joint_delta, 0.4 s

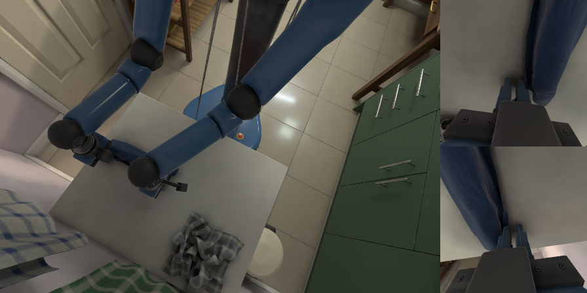R joints 3 28 73 0 -101 -93, 601 -246 798, 1 0 -100, 100 0 1, 13. L joints -25 37 58 -1 -94 -65, 598 -24 799, 1 1 -100, -100 0 -1, 13. Torso joints 635. Base. Camera 605 140 1521, -30 -6 -95, -45 89 8

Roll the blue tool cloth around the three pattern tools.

R513507529519509486500 L511494551500500489500 B500500500
